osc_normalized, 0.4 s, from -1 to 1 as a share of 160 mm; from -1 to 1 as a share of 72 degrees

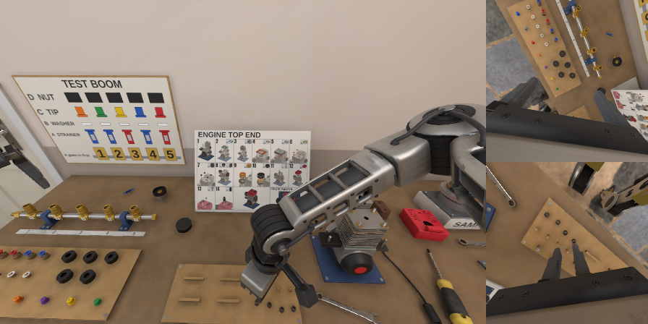R 309 -91 76, 0 0 -100, -67 74 0, 22. L 410 361 312, 28 11 -96, 66 -75 10, 110. Base. Camera 128 -14 539, 82 -13 -55, -16 -99 0

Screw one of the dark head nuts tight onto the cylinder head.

[-0.032, 0.088, -0.130, -0.003, -0.001, 0.082, 0.60, 0.000, 0.000, 0.000, 0.000, 0.000, 0.000, -1.00, 0.000, 0.000, 0.000]
